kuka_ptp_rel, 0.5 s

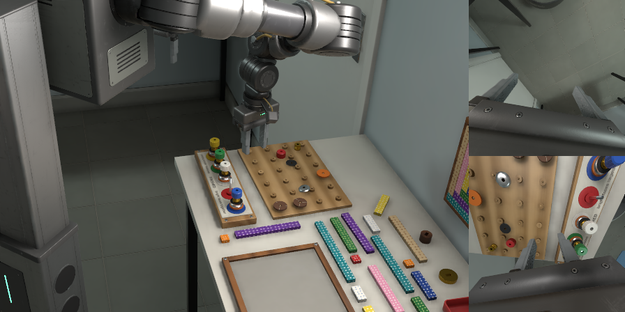R joints 69 34 -107 97 -64 -20 86, 445 -252 98, 0 0 -100, -90 43 0, 43. L joints 38 -6 -6 65 -3 -103 11, 633 172 171, 0 0 -100, 0 100 0, 110. Torso joints 888. Camera -801 -832 1010, 73 37 -57, 48 -88 3

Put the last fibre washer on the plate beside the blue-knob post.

R: PTP_REL {A1 3.69, A2 3.42, A3 -8.22, A4 -10.57, A5 9.39, A6 8.98, A7 -64.33}
